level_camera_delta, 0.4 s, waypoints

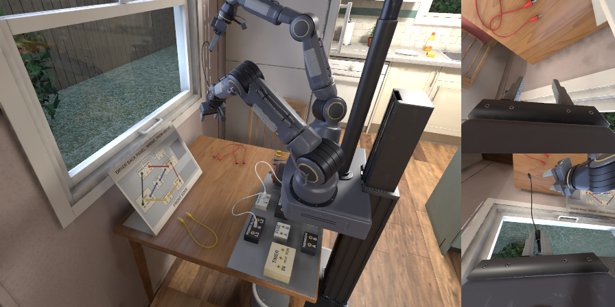R -79 275 1265, -45 89 4, -10 0 -100, 10. L -99 596 1202, -25 80 54, -91 0 -42, 59. Base. Camera 837, 1 56 83, 100 -2 0

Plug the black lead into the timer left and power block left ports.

R500500500500500500490 L500498508501501501500 B500500500
